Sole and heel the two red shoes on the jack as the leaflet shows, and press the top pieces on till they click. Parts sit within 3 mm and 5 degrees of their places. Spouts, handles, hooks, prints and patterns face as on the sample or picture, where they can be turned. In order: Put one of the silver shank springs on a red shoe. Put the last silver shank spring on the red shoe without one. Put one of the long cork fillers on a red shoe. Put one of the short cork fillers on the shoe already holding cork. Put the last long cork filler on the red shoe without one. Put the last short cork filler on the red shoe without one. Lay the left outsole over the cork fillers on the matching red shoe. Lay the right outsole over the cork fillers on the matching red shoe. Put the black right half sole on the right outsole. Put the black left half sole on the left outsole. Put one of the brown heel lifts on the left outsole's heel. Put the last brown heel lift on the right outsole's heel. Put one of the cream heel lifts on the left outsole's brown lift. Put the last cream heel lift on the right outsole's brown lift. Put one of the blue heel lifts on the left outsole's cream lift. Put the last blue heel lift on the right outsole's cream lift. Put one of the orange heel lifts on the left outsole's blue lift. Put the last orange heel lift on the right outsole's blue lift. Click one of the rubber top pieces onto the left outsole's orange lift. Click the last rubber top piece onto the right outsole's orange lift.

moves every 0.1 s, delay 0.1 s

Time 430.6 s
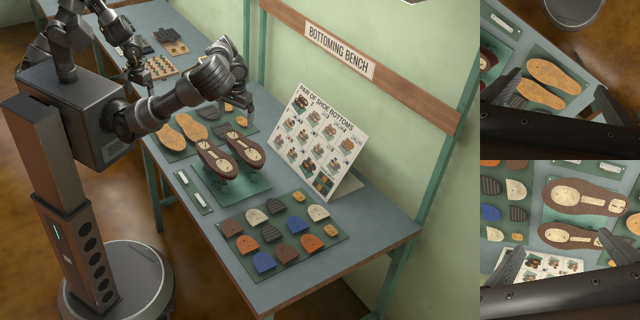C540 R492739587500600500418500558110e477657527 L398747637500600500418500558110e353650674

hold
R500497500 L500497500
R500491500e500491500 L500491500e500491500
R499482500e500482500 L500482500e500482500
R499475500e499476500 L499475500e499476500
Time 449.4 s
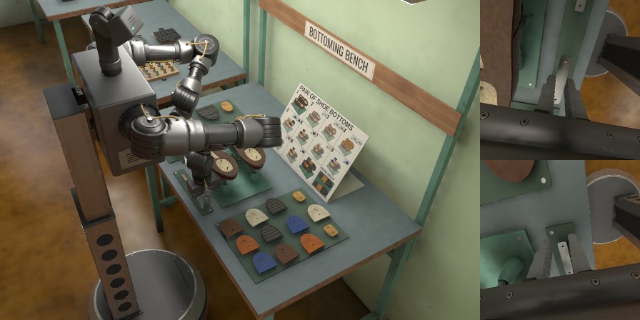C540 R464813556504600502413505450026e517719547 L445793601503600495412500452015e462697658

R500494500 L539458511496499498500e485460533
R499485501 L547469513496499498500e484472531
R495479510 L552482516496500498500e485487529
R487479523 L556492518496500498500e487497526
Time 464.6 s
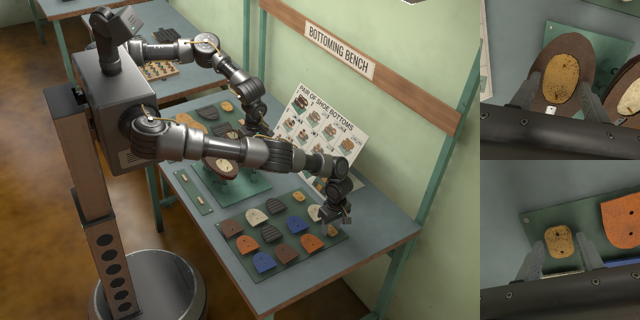C540 R579819529500600500413500450046e523721519 L509785598500600500413500450058e466694636

hold
hold
R498495503 L500496504
R494485509 L500486512
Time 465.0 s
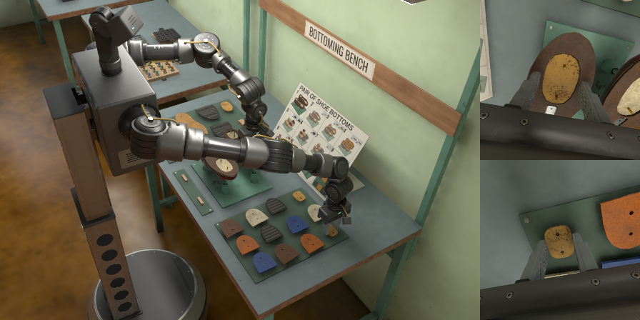C540 R579818529500600500413500450037e523720518 L509785598500600500413500450058e466694636

R488475519 L500481526
R480469530 L500484542
R474468539 L499492555500501500500
R472470544 L498499561
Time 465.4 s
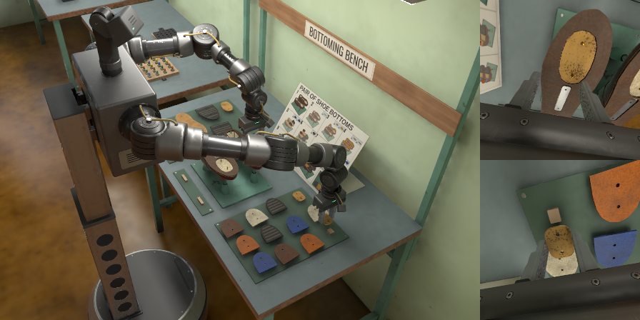C540 R572807540501600500413500450037e525709512 L509779613500600500413500451058e464688649

R471473545 L495505561500501500500
R471475545e501481511 L493508558500502500500
R470477544e501482516 L490510557
R469478543 L488512557500501500500
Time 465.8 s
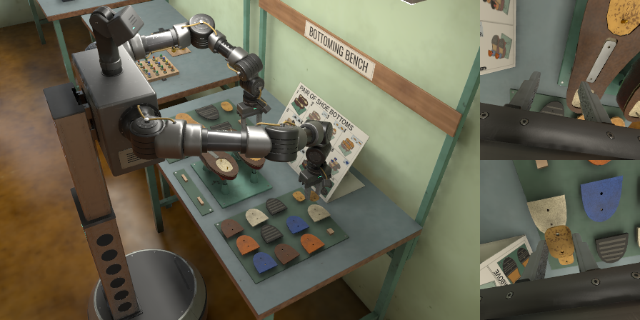C540 R560797558501600500413500450037e526701515 L506782637500600500412500453058e458689667

R468479545 L487513557500501500500
R467480545 L485514557500502500500
R466481545e498486527 L485514556
R465483544e496482531 L484515556500501500500
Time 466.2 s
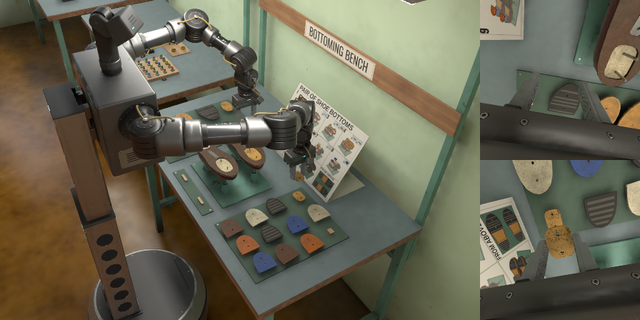C540 R547789576500600500413500450037e525696524 L501788660500600500411500454058e450691682

R464484543e494485533 L484515555500501500500
R462485544e492487536 L483515556
R462487543e490486537 L483516554500502500500
R461489543e488489539 L483516555
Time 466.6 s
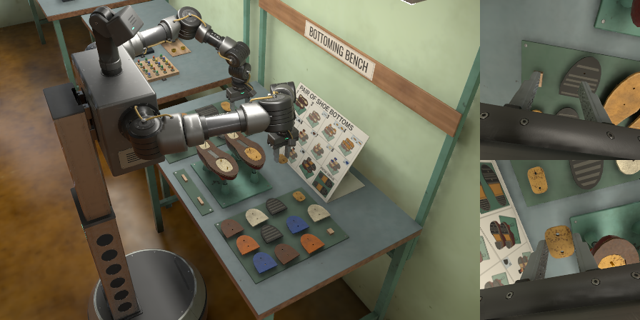C540 R532783593500600500413500450037e522690538 L494794682500600500410500456058e441694693

R460491542e487493537 L482518554
R458492541e485492537 L483517554501501500500
R458494540e482489539 L483518553501502500500e484518516
R458495540e480493539 L483519553
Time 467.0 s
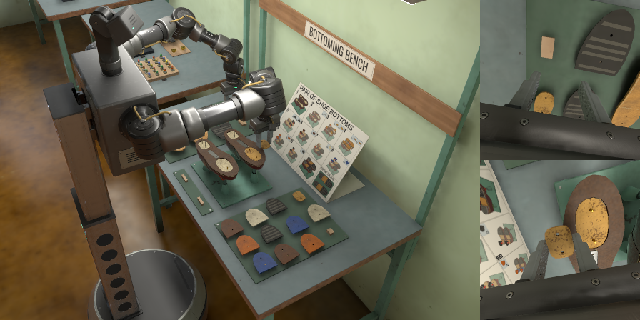C540 R515780610500600500413500450037e516686554 L487801704500600500409500458058e434699700

R458496540e478498539 L483521551500501500500
R457498540e476502539 L485521548
R459500537 L489520538
R462503535 L493518526
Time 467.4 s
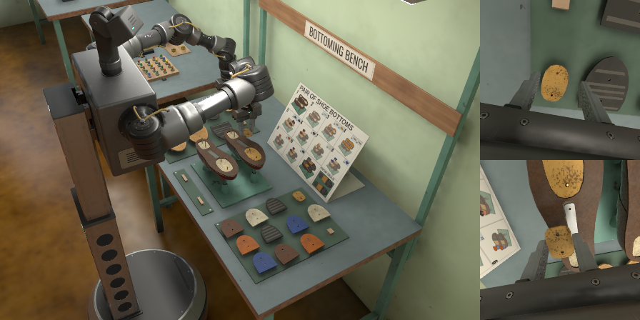C540 R498779626500600499413500450037e506686570 L481810724500600500409499459058e432707702

R469506528 L496514513501501499500
R478510520 L498507505
R487510511
hold
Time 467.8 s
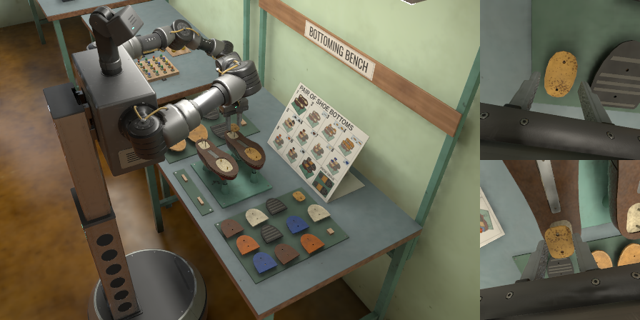C540 R488782635500600499413500450037e498690579 L480813727501600500409501460058e432711701

hold
hold
hold
R500500500
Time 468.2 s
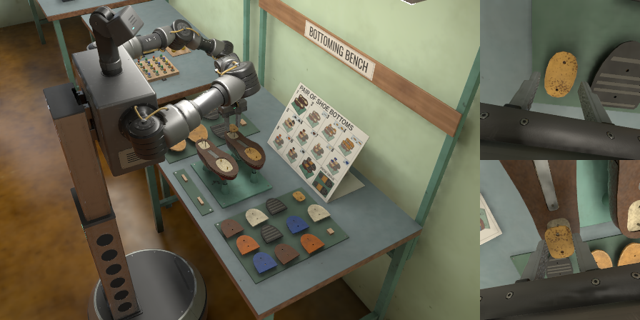C540 R488782635500600500413500450037e498691580 L480813727500600500409501460058e432711701

R500501500
R500502500
R500503500
R500505500
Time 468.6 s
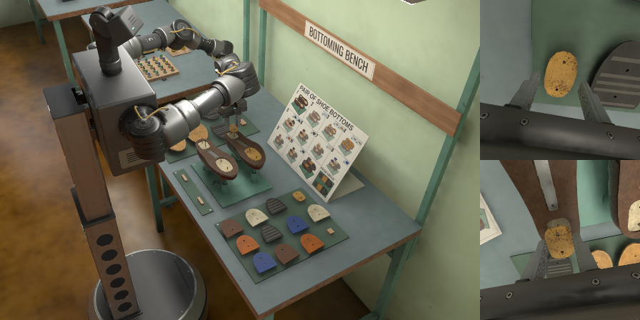C540 R488783635500600500413500450037e498691580 L480813727500600500409501460058e432711701

R500505499
R500506499
R500505499
R500505500
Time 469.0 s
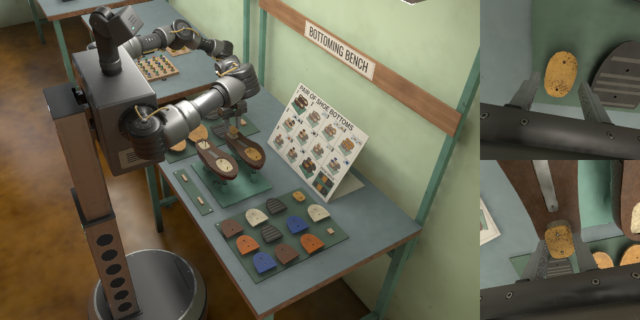C540 R488785635500600500413500450037e498693580 L480813727500600500409501460058e432711701

R500505500
R500506500
R500505499
R500505499
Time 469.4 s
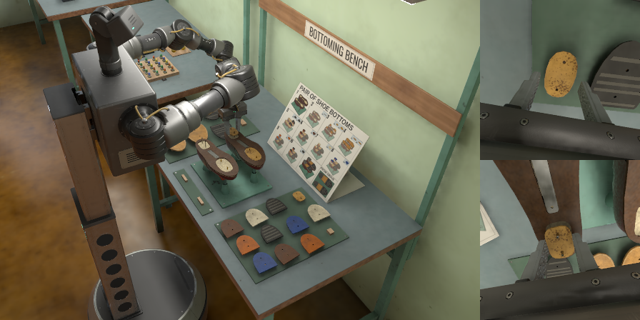C540 R488788635500600500413500450037e498694580 L480813727500600500409501460058e432711701

R500505499
R500506500
R500506500
R500505500
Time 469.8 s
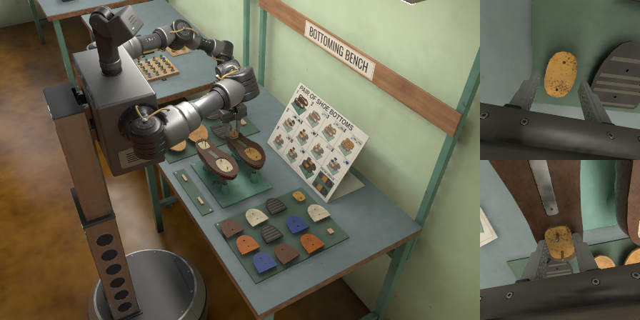C540 R488790635500600500413500450037e498696580 L480813727500600500409501460058e432711701

hold
hold
R500500500500500500509 L500506500
L499512500
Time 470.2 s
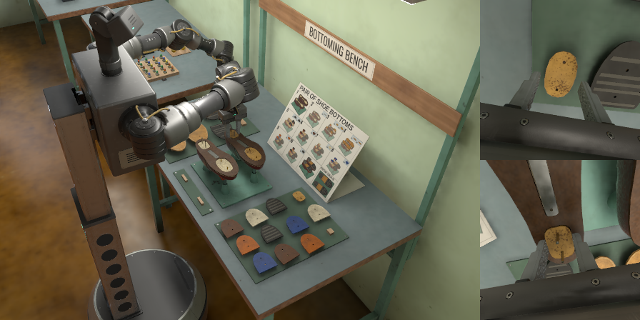C540 R488791635500600500413500450037e498696580 L480814727501600500409501459058e432711701

L499515500
L500511501500501500500
L501507500
hold
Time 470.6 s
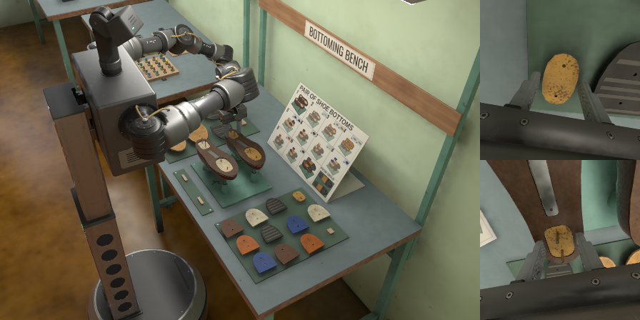C540 R488791635500600500413500450046e498696580 L480819727500600500408500460058e433716699

hold
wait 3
L500500500500500500490
hold
hold
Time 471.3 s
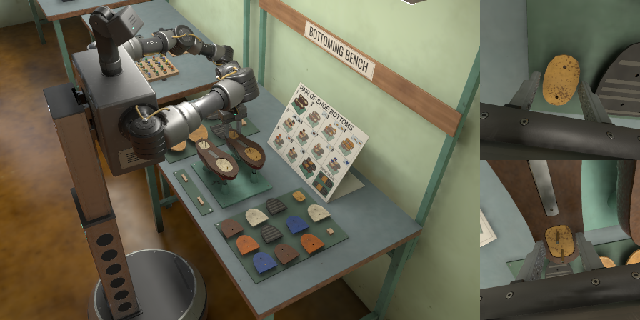C540 R489791635500600500413500450046e498696580 L480819727500600500408500460052e433716699

hold
R500494500 L499493496
R500482500 L500483488
R507473493 L500472477500499500500
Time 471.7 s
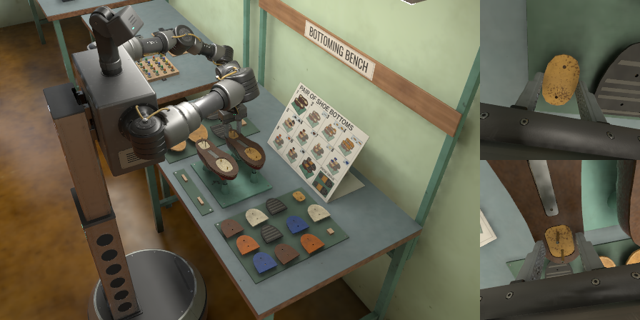C540 R489789635500600500413500450046e498695580 L480817726500600500408500460049e432712701

R520474479e518476478 L500467462
R532481467 L500466453
R540489460 L501467448500499500500
R543494458 L501469446
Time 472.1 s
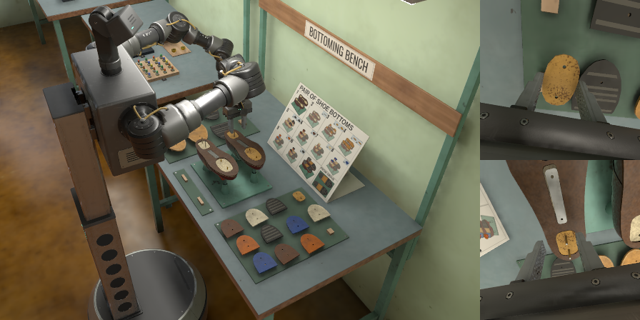C540 R497780627500600500413500450046e507687569 L480805711501600501409501459049e427700706

R543497459 L501471445499499501500
R542498460 L500473445499499501500
R541500460 L500474445499498501500
R542503459e516495462 L500475444500498500500
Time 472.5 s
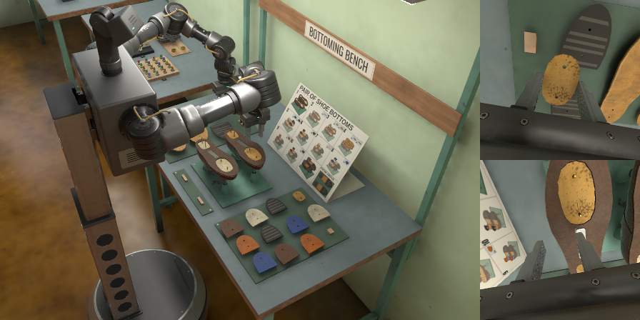C540 R515779610500600500413500450046e516686552 L480793689500600500409500458049e429693704

R542506459 L500476442
R542509460 L501478442500499500500
R540513461 L500481442
R538520462 L500483441499498501500
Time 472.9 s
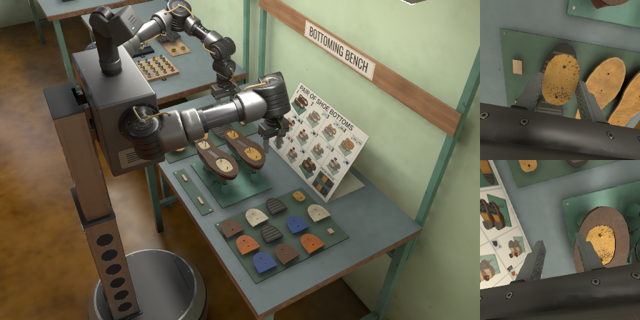C540 R531781594500600500413500450046e521686538 L480784666501600501410501456049e437688697

R536527464 L500485440
R533535468 L501487440e528485464
R529541472 L500490440500499500500e528480459
R525544476 L500492439500498500500
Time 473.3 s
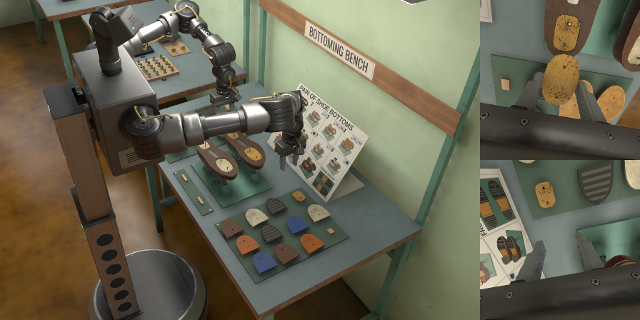C540 R546793580500600500413499450046e524695531 L481778642500600500411500454049e448682683

R520543480 L500495440
R515537486 L500497439499499500500
R509530492 L500499440499499500500
R504519497 L500501440500499500500
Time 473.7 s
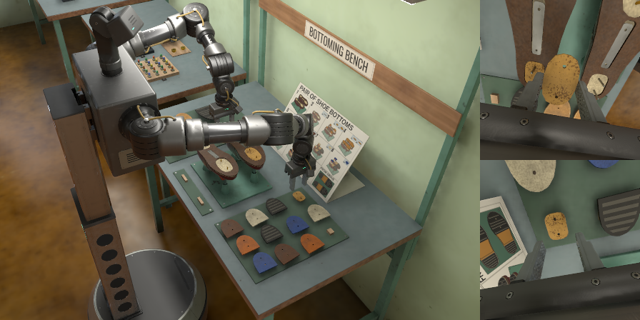C540 R554810573499600500413499450046e523707531 L481776618500600500412500452049e458682665

L500502439500498500500
R500502500 L500505440
L500507445
L500510455
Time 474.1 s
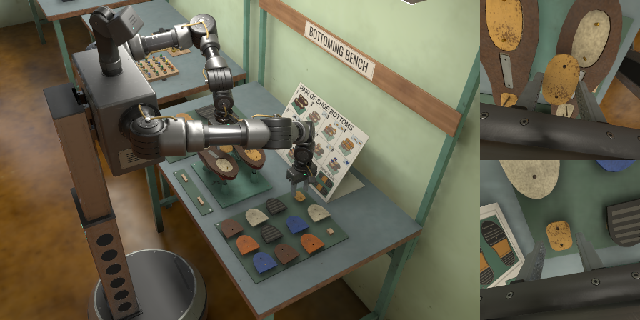C540 R554813572500600500413500450046e523709532 L481777594500600500413500451049e464685644

L500513469
L500512484
L500506494
hold
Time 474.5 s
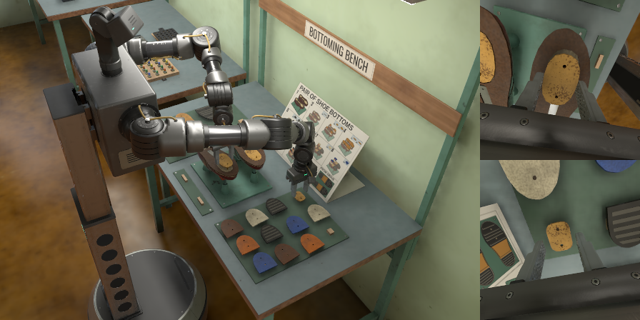C540 R554813572500600500413500450046e523709532 L481782582500600500413500451049e466689636

hold
hold
hold
L499501501
L499502501
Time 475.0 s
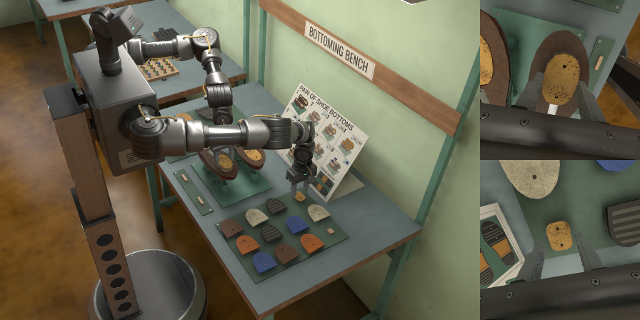C540 R554813572500600500413500450046e523709532 L481782582500600500413500451049e466689636

L499504501
L500504500
L500505500
L500505500
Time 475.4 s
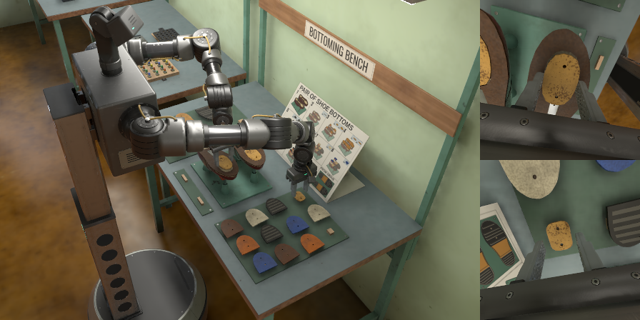C540 R554813572500600500413500450046e523709532 L481783582500600500413500451049e466690636

L500505500
L500504500
L499503500
hold
